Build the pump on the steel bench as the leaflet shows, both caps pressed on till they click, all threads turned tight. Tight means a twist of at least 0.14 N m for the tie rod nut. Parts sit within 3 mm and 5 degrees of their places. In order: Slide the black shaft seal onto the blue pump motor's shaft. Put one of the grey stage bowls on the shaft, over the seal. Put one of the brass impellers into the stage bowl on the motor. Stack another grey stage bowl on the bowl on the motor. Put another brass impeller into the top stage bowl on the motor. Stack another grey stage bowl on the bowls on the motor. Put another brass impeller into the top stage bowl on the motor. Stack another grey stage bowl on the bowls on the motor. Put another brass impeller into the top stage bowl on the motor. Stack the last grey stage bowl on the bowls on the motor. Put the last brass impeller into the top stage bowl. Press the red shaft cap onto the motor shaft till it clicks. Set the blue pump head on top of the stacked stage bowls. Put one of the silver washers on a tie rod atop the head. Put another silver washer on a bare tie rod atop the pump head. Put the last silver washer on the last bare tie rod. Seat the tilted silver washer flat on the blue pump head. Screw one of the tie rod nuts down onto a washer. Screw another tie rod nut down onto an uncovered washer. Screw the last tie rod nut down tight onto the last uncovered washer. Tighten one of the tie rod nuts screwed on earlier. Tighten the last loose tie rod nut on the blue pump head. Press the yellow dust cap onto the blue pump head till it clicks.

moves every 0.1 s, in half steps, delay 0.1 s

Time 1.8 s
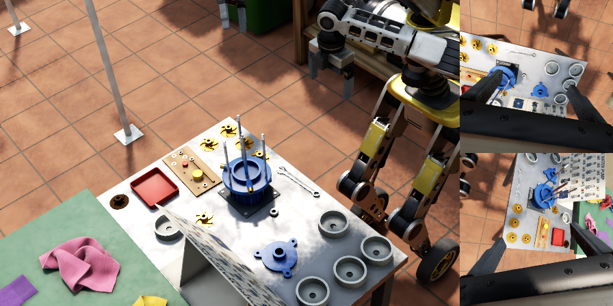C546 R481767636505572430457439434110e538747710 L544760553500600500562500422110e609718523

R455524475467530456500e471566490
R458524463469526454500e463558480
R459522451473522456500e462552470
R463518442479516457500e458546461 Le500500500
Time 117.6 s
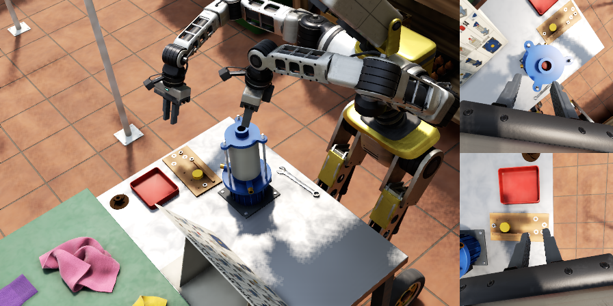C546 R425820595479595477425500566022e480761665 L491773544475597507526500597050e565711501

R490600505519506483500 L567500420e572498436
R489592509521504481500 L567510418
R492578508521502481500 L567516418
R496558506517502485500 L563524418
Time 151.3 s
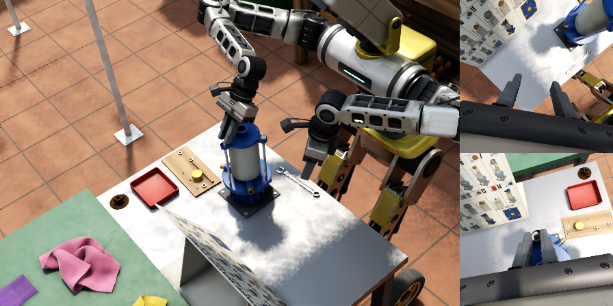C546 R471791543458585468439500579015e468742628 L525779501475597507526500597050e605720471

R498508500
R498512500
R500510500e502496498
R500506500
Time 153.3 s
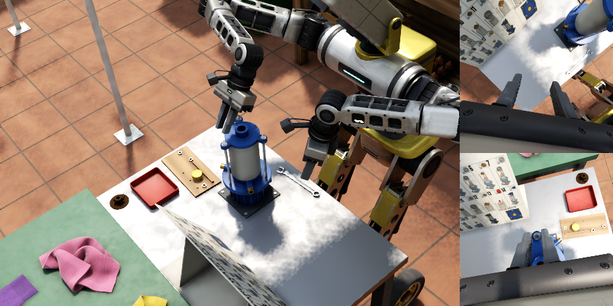C546 R471781545461586467435500576018e470738630 L525779501475597507526500597050e605720471

R463476552513458487500
R459486558515452487500
R458502562517450489500
R458522562516448493500
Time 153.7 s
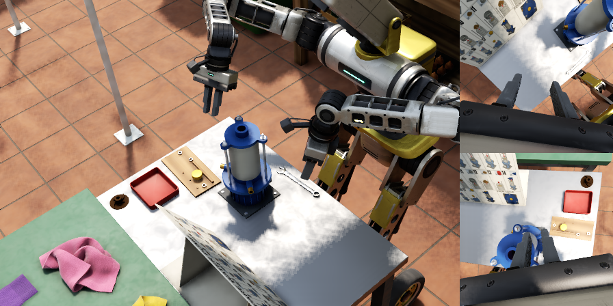C546 R463776556480592466415500552018e472742643 L525779501475597507526500597050e605720471

R456548562516448495500
R456568562514448497500e510530535
R456578562514446499500e510528531
R456580562514446499500e507530522
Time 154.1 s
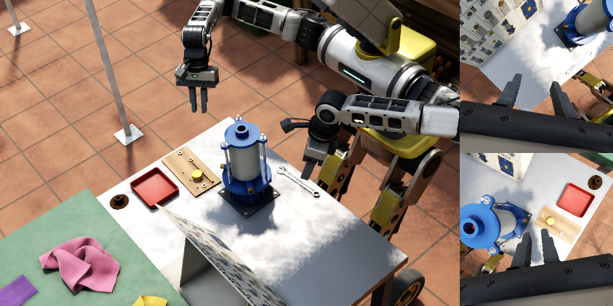C546 R453788570496596472401500516018e474749652 L525779501475597507526500597050e605720471

R456584560514446501500e505526516
R457586558514446503500
R459588554512446505500
R461592550512446505500
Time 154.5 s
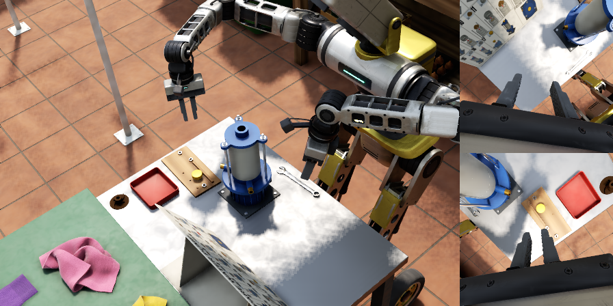C546 R444806583505598483403500475018e475755656 L525779501475597507526500597050e605720471

R463594546512446507500
R464596540512446507500
R464598536510448509500
R466600534508448508500
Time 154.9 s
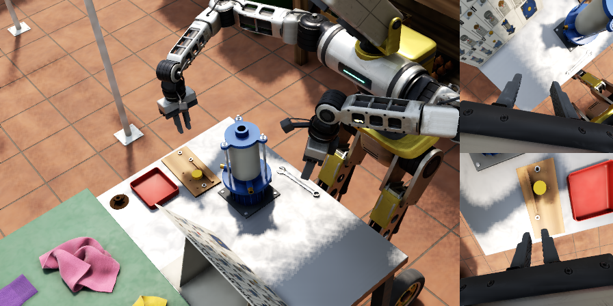C546 R436827593506600493421500439018e474760655 L525779501475597507526500597050e605720471

R470594528508452508500e489518479
R475584525506458508500e493516484
R481562515504468506500e493514484
R489540511502480504500
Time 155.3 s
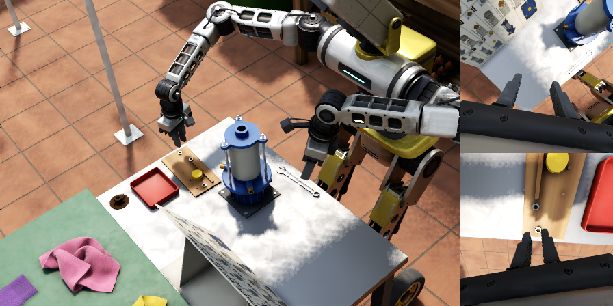C546 R430847599502600499445500416018e472765651 L525780501475597507526500597050e605720471

R494516504500490504500
hold
R500500500
hold
R500502500
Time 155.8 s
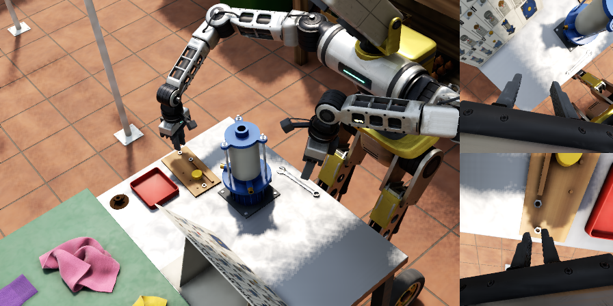C546 R429850600500600500451500413018e472766650 L525779501475597507526500597050e605720471

R498514500500498500500
R494528500
R494530500500498500500
R496526502500498500500
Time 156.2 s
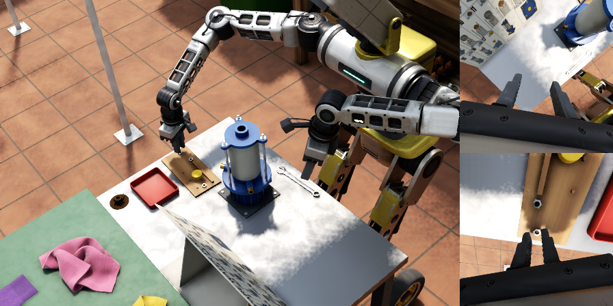C546 R428853600500600500452500412018e471767649 L525779501475597507526500597050e605720471

R498520500
R500516500
R500508500
R500502500500500500495
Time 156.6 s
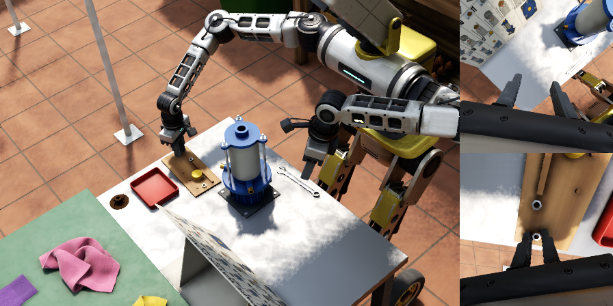C546 R428858600500600500453500412018e471769647 L525779501475597507526500597050e605720471

hold
R500500500500500500496
hold
R500500500500500500496
hold
R500498500
R500484500
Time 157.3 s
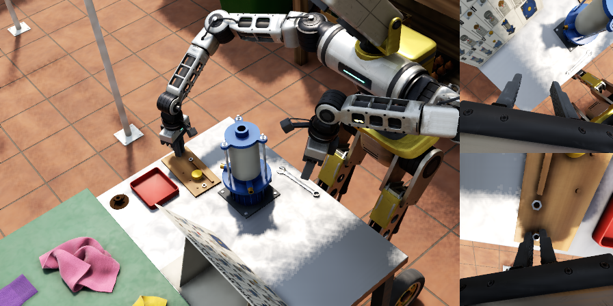C546 R428858600500600500453500412012e471769647 L525779501475597507526500597050e605720471

R500464500
R500436498500498500500
R502416496502494500500
R505402488500488500500
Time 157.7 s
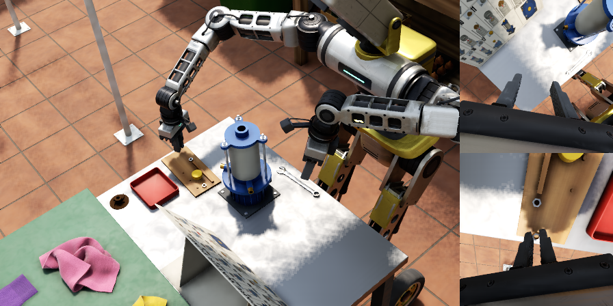C546 R428851600500600500453499412012e471767649 L525779501475597507526500597050e605720471

R507396482500484498500
R509394479500478498500
R514396475502474500500e500470498
R516400471502468500500e497468490
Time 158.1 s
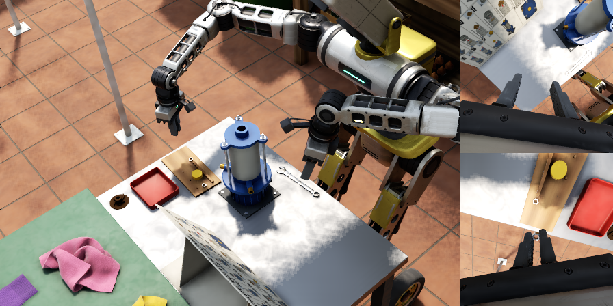C546 R429828596500600499464499407012e473761652 L525779501475597507526500597050e605720471

R520402463500460500500e493468482
R527408455500448498500
R531414448500438500500
R536426440500428500500
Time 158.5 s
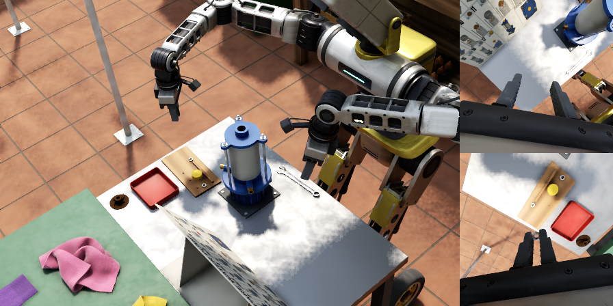C546 R434807588500600500494500400012e472754650 L525779501475597507526500597050e605720471

R540438436502422500500
R546446433502422500500
R550450429500424500500e491472449
R558458425500430498500e493470446
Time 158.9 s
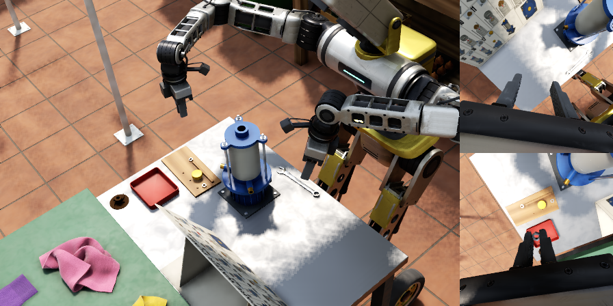C546 R441794576499600500543501409012e469749640 L525780501475597507526500597050e605720471

R567466424500438498500
R571476424500450500500
R572484426500458500500
R572492430498468500500
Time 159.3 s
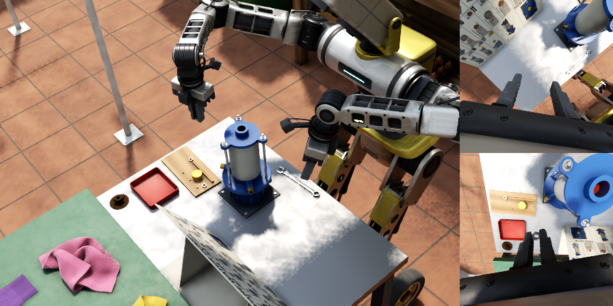C546 R456784558500600501583501445012e468743628 L525779501475597507526500597050e605720471

R568498438498478500500
R551500455500486498500e504488458
R532500470500490498500
R515500485
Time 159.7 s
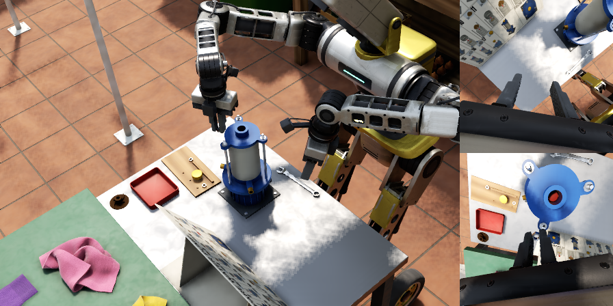C546 R470783545500600500592500461012e468741616 L525780501475597507526500597050e605720471

hold
hold
hold
R500514502
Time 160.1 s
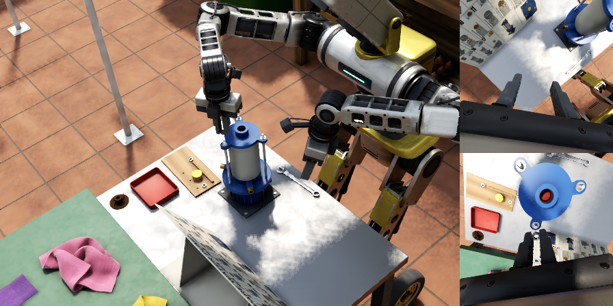C546 R472783543500600500593500463012e468740614 L525779501475597507526500597050e605720471

R498526502
R498532502
R498530502
R500526502
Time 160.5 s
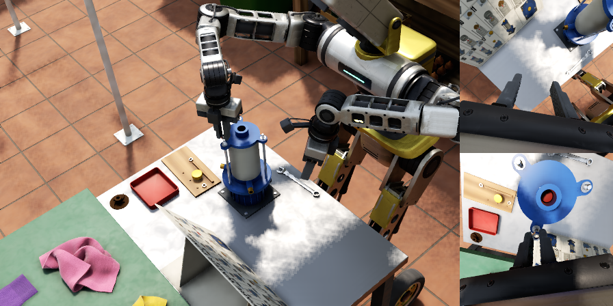C546 R472789543500600500593500463012e468742614 L525779501475597507526500597050e605720471

R500520500
R500514500
R500512500
R500508500
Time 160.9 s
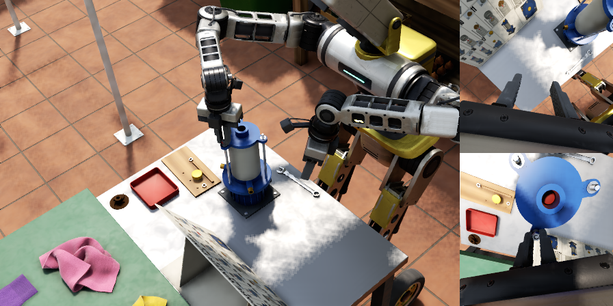C546 R472793543500600500593500463012e467745615 L525779501475597507526500597050e605720471

hold
hold
R500506500500544500500
R500506500500588500500e502492502
R500506500500604500500
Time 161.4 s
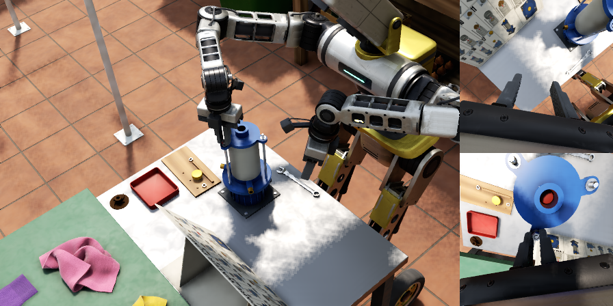C546 R472793543500600500588500452012e467745615 L525779501475597507526500597050e605720471

R500506500500606500500
R500506500500606498500e504486500
R500506500500606498500
R500506502500608500500
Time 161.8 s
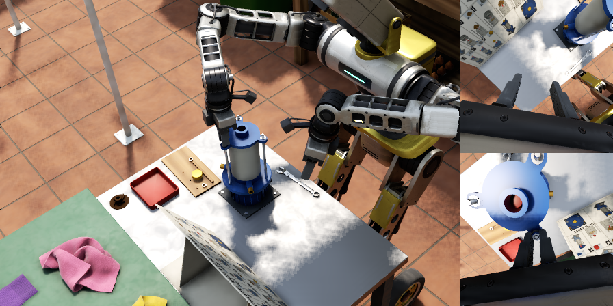C546 R472793543500600500528500404012e468742615 L525780501475597507526500597050e605720471

R500506502500608500500
R500506502500606498500
R500506502500606498500e504488500
R500506502500606500500
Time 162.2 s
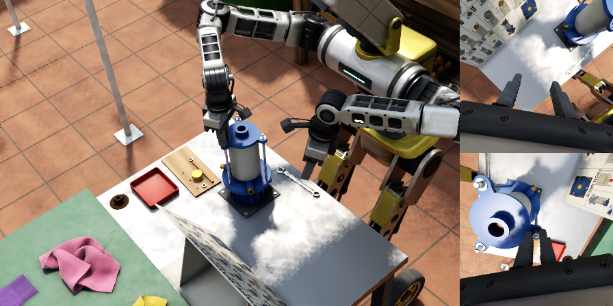C546 R472793543500600499452499413012e468740615 L525779501475597507526500597050e605720471

R500506502502608500500
R500506502502608498500
R500506502500606498500e506484500
R500506502500606500500
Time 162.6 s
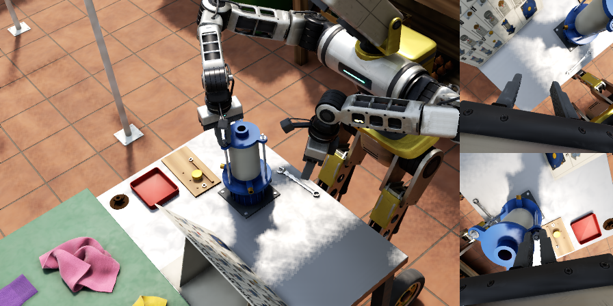C546 R472793543500600500404500474012e469737615 L525779501475597507526500597050e605720471

R500506502502606500500
R500506502502606498500
R500506502500608498500
R500506502500608500500e506484498
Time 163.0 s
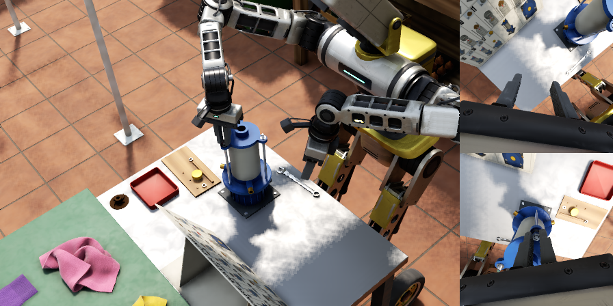C546 R472793543500600500413500550012e471734615 L525779501475597507526500597050e605720471

R500506502502606500500
R500506502502606498500
R500506502502606498500e510480497
R500506502502606500500
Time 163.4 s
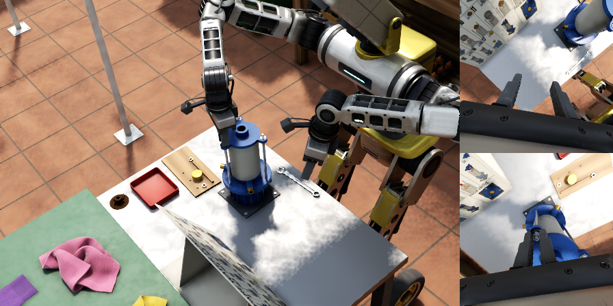C546 R472793543500600499475501597012e472731615 L525779501475597507526500597050e605720471

R500506502502608500500
R500506502500608500500
R500506502500606500500
R500506502500606498500e512478493
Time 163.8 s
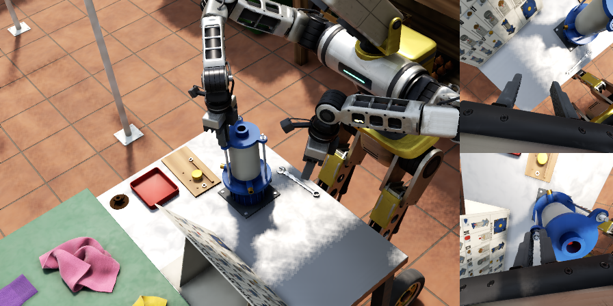C546 R472793543499600499551501586012e474726614 L525779501475597507526500597050e605720471

R500506500500600498500
R500506500502564498500
hold
R500506502500504500500
